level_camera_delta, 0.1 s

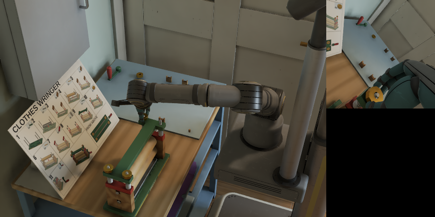R -76 1059 1204, -1 100 1, 19 -1 98, 23, tips 12 20 104, 18 55 105, 3 55 105. Base. Camera 1249, -1 65 76, 100 1 0

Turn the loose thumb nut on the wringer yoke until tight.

R501501499500543499485t501513497i499491497m500497499 B500500500
